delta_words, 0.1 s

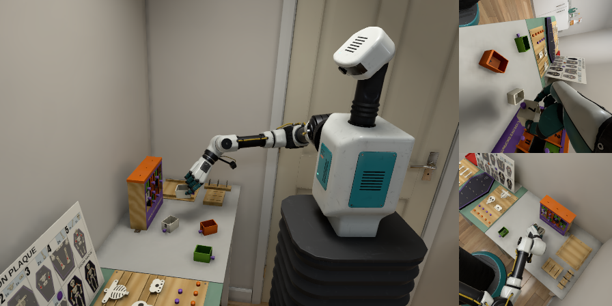R -132 675 1206, -62 77 14, -8 12 -99, 25, tips 15 20 124, 16 73 125, 6 45 63, -10 42 56, -22 42 51. Base. Camera 831, 2 39 92, 100 -5 0

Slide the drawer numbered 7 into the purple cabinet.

R down 11 tipaway 0 close 15t501516497i502484497m500500500r500500500l500500500 B500500500
